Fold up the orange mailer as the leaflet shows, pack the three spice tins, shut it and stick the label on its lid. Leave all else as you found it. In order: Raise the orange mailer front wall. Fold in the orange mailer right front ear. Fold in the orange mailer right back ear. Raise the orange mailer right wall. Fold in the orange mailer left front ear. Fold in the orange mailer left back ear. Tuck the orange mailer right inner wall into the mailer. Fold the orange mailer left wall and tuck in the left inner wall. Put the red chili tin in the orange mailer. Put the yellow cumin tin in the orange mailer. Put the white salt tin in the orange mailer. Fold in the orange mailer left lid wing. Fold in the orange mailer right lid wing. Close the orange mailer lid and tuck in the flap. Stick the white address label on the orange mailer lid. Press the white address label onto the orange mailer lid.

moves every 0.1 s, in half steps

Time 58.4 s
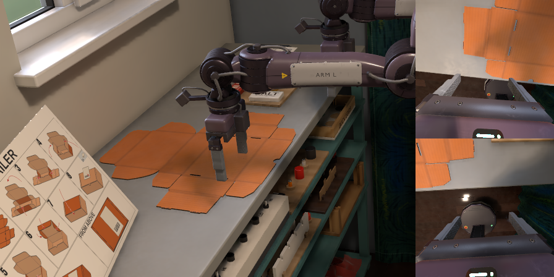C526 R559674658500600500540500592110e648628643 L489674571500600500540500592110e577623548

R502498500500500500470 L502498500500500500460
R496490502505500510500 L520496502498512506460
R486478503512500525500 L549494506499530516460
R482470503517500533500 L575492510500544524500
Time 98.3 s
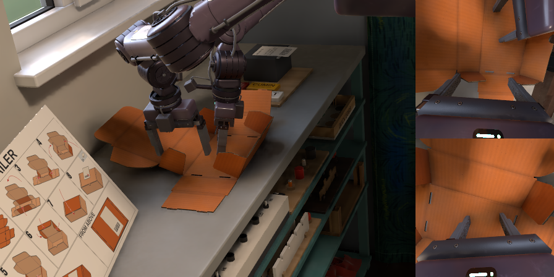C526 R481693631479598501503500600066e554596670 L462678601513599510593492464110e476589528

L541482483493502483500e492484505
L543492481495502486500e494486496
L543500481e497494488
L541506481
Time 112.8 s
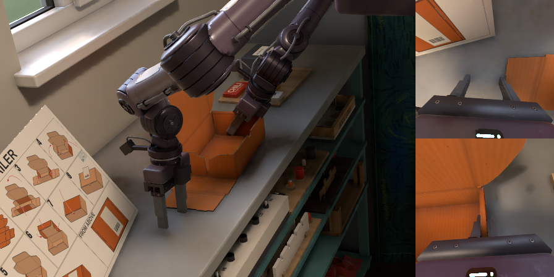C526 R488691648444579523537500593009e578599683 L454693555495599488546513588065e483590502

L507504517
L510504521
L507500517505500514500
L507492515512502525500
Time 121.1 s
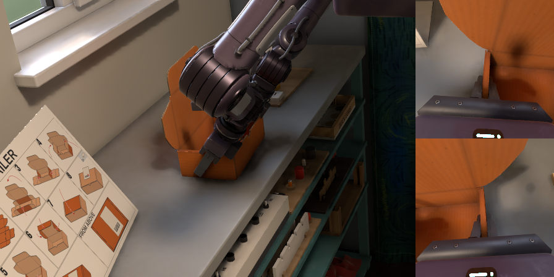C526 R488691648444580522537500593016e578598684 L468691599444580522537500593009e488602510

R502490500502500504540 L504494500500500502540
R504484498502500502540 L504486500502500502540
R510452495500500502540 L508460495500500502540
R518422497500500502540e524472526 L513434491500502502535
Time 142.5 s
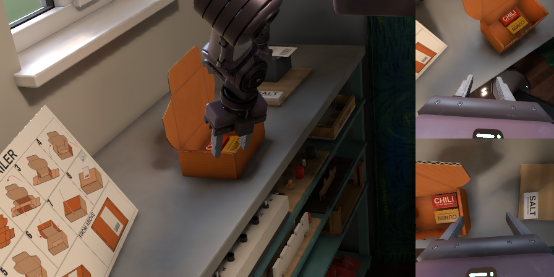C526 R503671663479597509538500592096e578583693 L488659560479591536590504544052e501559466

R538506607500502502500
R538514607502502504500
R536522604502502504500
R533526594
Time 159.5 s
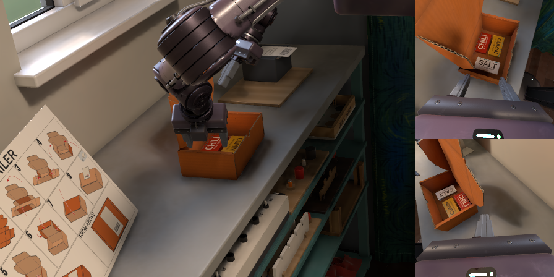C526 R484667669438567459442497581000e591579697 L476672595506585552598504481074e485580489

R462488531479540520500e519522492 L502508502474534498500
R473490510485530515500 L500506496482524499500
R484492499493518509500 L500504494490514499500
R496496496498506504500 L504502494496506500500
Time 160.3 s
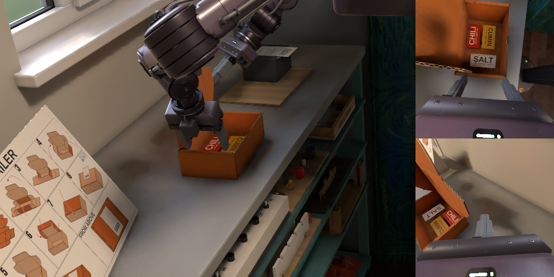C526 R478665672425557466459500591000e594583696 L475673594515591539593500464078e479580499

hold
hold
L502500496
R502498498 L502500496
hold
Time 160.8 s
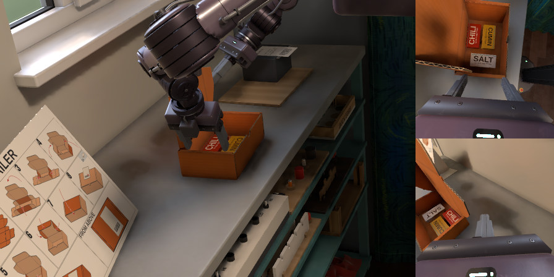C526 R478665672425557466459500591000e594583696 L476673594515591539593500464078e479580499

hold
L502516498
R500498494500502500500 L500530498
R495498482 L500528500
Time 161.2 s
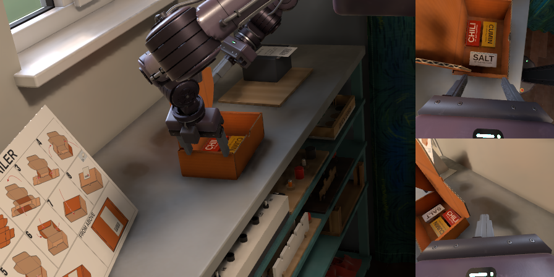C526 R478665671425557467459500591000e594583696 L475677594515591539593500464078e479582500

R494500472 L502518498
R500500470 L502514498
R506498469 L502518496
R516498475 L502522496
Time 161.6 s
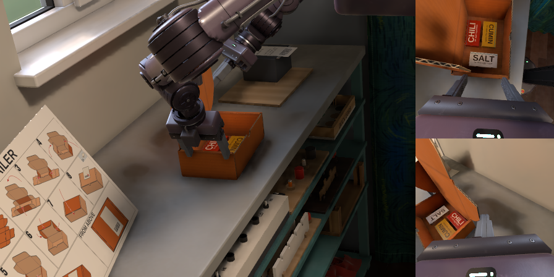C526 R478665665425557467460500591000e594584695 L475678594516590541593500464078e480583501

R525502480 L502524496
R526504474
R524504468
R519504460
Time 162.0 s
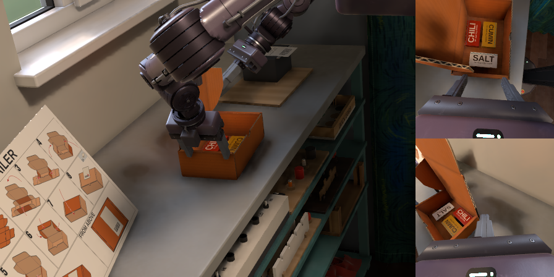C526 R484666661425557467460500592000e598584695 L475678594516590541593500464078e480583501

R513502459
R509502457
R503502456
R497502454
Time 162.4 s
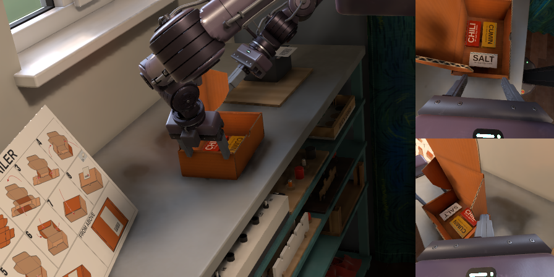C526 R486666652425557467460500591000e599585695 L475678594516590541593500464078e480583501

R491502457e482510495
R485504457e475512494
R479502459e473514492
R477502464
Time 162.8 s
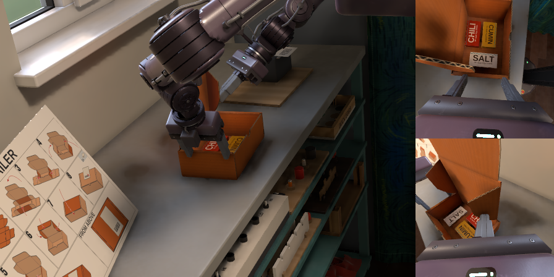C526 R482667643425557467460500591000e594588693 L475678594516590541593500464078e480583501

R474502472
R472502480
R471500486
R467500494
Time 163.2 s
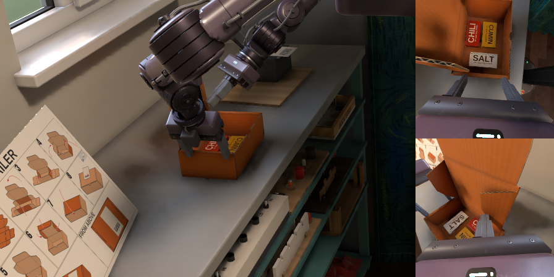C526 R477667639425557467459500591000e589591691 L475678594516590541593500464078e480583501

R464500503
R474500504
R492498501
R515496493 L502524494
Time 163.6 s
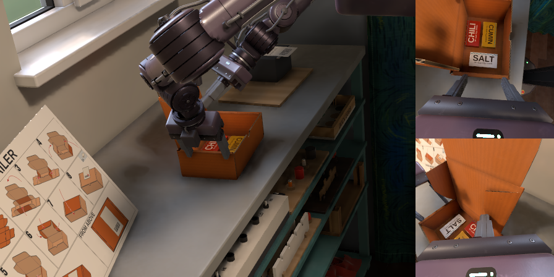C526 R473667640425557467459500591000e586592690 L475678595516590541594500465077e480583501

R537494485
R557492480
R566488477
R569486483e545478515
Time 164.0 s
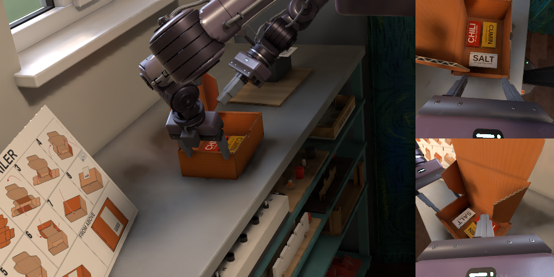C526 R486665635425557467459500591000e594590692 L475678595516590542593500464077e480583500

R563484489
R538488493
R516496497
hold
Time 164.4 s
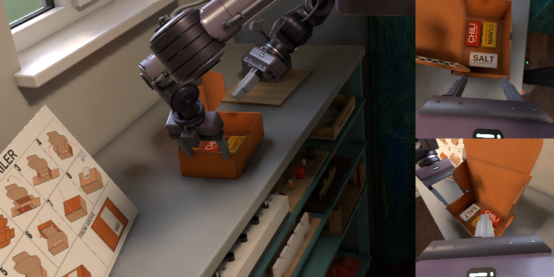C526 R494663634425557467459500591000e601586694 L475678595516590542593500464077e480583501

hold
hold
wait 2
R498502502
R496502502
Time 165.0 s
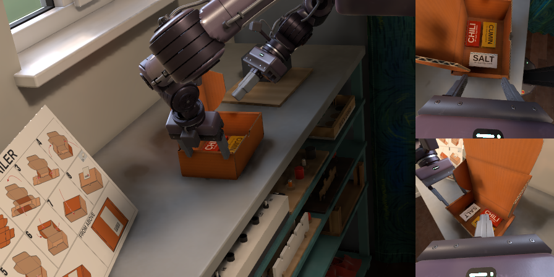C526 R493663634425557467459500591000e601586694 L475678595516590542593500464077e480583501

hold
hold
hold
R504488496512500503540
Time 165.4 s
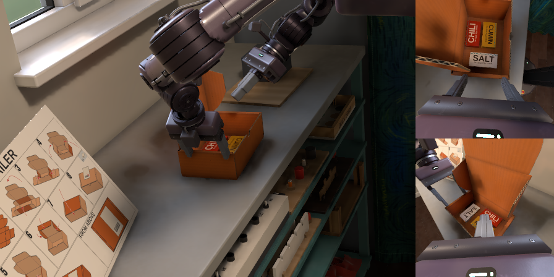C526 R493663634425557468459498591000e601587694 L475678595516590542593500464077e480583501

R505476492524498504540
R503468490531498506540
R497464492533498508540
R491458493533500508540
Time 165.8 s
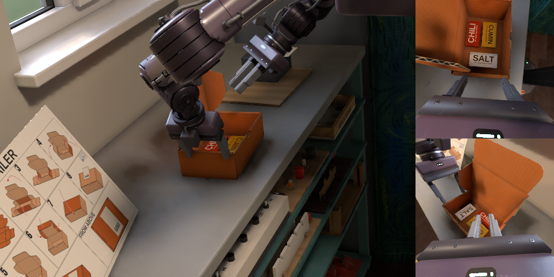C526 R494655633422560480459475588024e601586694 L475678595516590542593500464077e480583501

R486450495535500505532
R480446498535498505500
R474446500533498508500
R470444502533500508500e464496501
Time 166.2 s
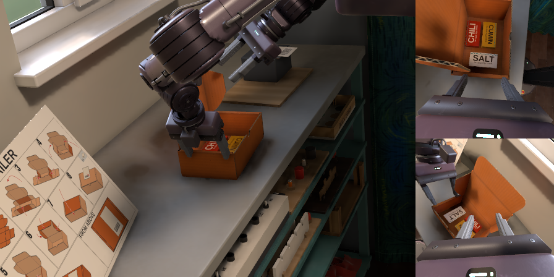C526 R489643632419559495460451577049e597586694 L475678595516590542593500464077e480583501

R466442505533500508500
R462444503533498506500
R458446505535498505500
R456448507535500507500
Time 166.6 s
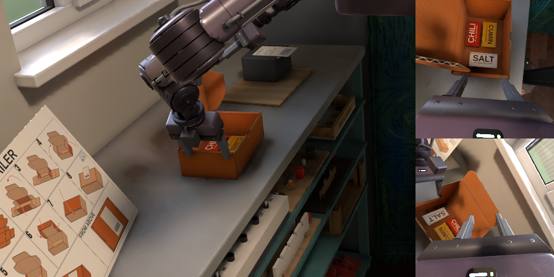C526 R480630633417554510462431561049e587585694 L475678595516590542593500464077e480583501

R456452507533500508500
R458458507533498508500
R458466505533498508500
R458474505533500508500
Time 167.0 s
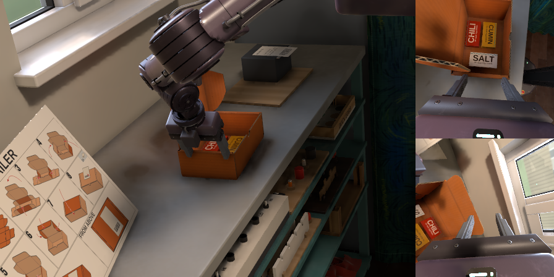C526 R471622635414546521466415541049e574581693 L475678595516590542593500464077e480583501

R458482505535500505500
R462492503535498505500
R466500503531498508500
R472504504527500506500
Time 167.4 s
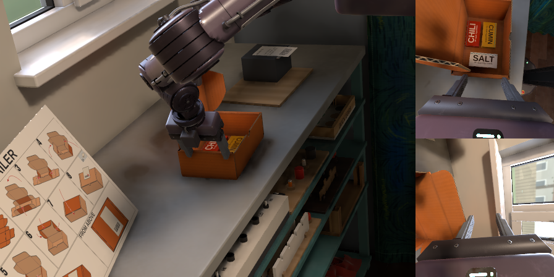C526 R462620635411534531470406518049e557569688 L475678595516589542593500464077e480583501

R480508504520500504500
R490516501510500503500
R500522500
R518520495
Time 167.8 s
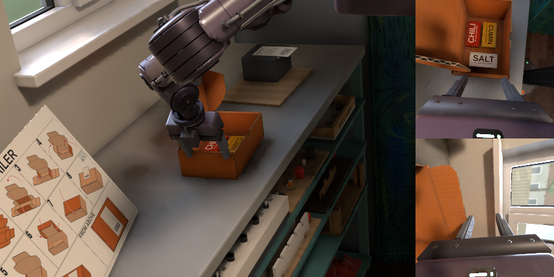C526 R461624635411530533472405511049e549564683 L475678595516589542593500464077e480583501

R533516489
R537520487
R533526487
R531530490
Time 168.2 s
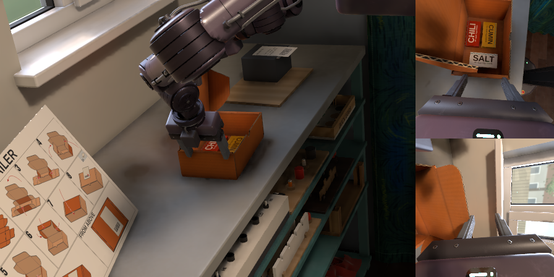C526 R468625633411530534473404511045e543558679 L475678595516590542593500464077e480583501

R529534490
R525540492
R525546492498500494500
R531544490495500488500
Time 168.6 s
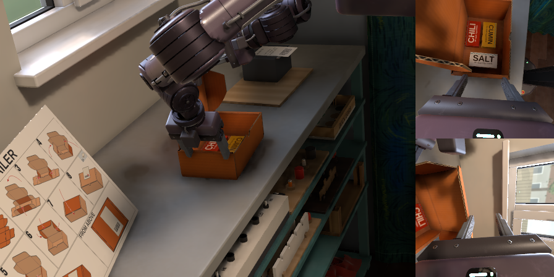C526 R474632630412533533470405512048e538556673 L475678595516589542593500464077e480583501

R543548483492500479500
R535550483488500471500
R519550489485498467500
R514550495485498467500e634634546
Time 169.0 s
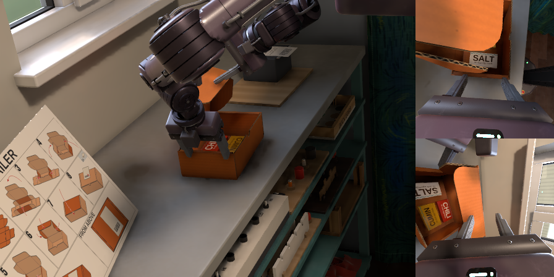C526 R481642627421554530450416519049e554576684 L475678594516590542593500464077e480583501

R516552495488498469500e619624509
R523554490488500469500e611620480 Le495504512
R531556488487500467500e605614456
R531554492487500467500e597606432
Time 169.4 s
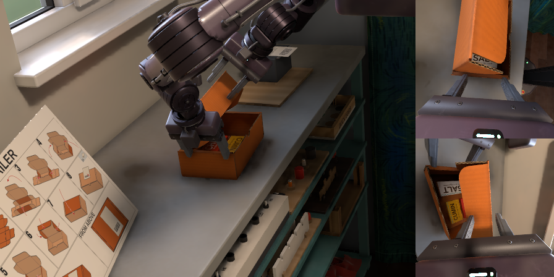C526 R486653625437574524431433526049e579602680 L475678594516590542593500464077e479582501

R528556494487500467500e584596411
R522556496487500467500e563580401
R516554499488500469500e541562401
R512548501490500475500e522544416
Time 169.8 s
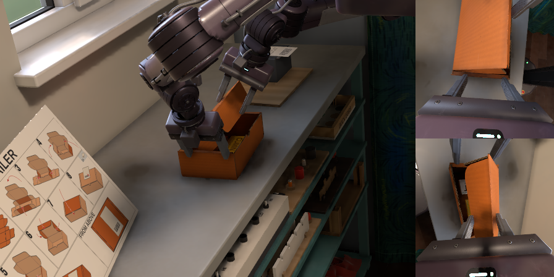C526 R491664623457589516417454531050e592621659 L475678594516589542593500464077e479582501

R508540503492500481500
R504534504495500484500
R506534504495500486500
R516532499495500490500
